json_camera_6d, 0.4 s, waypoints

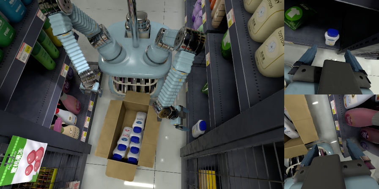R -308 -10 1027, -14 37 92, -97 -22 -6, 94. L 247 145 928, 69 35 63, -10 91 -40, 94. Camera 1312, -3 -40 -92
{"right": {"position": [-0.308, -0.010, 1.027], "rotation": [-0.178, 0.903, -0.391, -0.974, -0.219, -0.062], "gripper": 0.094}, "left": {"position": [0.247, 0.145, 0.928], "rotation": [0.715, -0.211, -0.666, -0.103, 0.911, -0.399], "gripper": 0.094}}

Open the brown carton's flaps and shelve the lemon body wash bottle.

{"done": true}
